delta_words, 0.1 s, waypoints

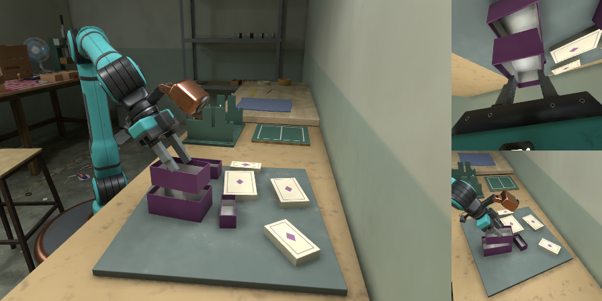R -107 271 603, 55 80 -23, 38 0 93, 44. Camera 421, 0 37 93, 100 0 0

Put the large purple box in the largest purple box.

R left 6 down 14 away 10 ccw 4 open 5
